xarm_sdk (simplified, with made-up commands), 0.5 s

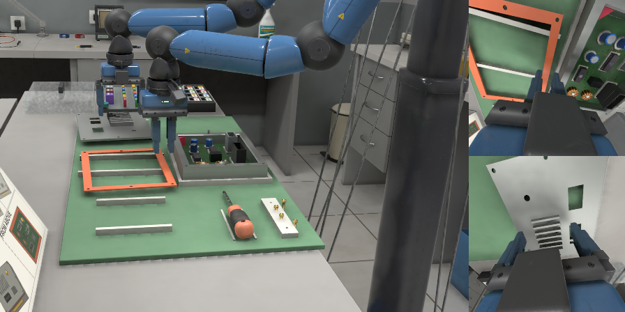R 607 -270 925, 0 -1 -100, 100 9 0, 93. L 523 31 925, 0 0 -100, -100 -6 0, 21. Base. Camera 637 1238 1342, -21 -92 -34, -98 20 5
right.set_servo_cartesian([606.8, -270.0, 925.0, 179.9, 0.3, 95.1])
right.set_gripper_position(841)
left.set_servo_cartesian([522.8, 31.4, 924.8, 179.7, 0.0, -86.4])
left.set_gripper_position(190)
base.move(0.0, 0.0, 0.0)

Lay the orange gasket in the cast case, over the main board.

right.set_servo_cartesian([606.9, -270.0, 925.0, 179.9, 0.3, 95.1])
left.set_servo_cartesian([523.1, 31.8, 896.1, 179.8, -0.1, -86.3])
base.move(-0.1, 0.1, 0.0)
